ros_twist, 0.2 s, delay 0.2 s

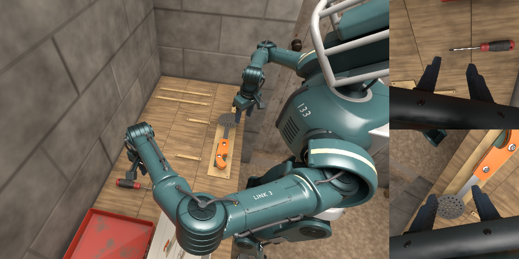R 278 -152 180, -1 1 -100, 56 83 0, 55. L 516 238 192, 0 0 -100, 98 -19 0, 42. Base. Camera 251 572 878, 21 -63 -75, -94 -33 1

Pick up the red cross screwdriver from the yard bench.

right_twist: {linear: {x: 0.000, y: 0.000, z: 0.000}, angular: {x: 0.00, y: 0.00, z: 0.00}}
right_gripper: {position: 0.055}
left_twist: {linear: {x: 0.075, y: -0.014, z: -0.023}, angular: {x: 0.00, y: 0.00, z: -0.69}}
left_gripper: {position: 0.042}
cmd_vel: {linear: {x: 0.000, y: 0.000}, angular: {z: 0.00}}
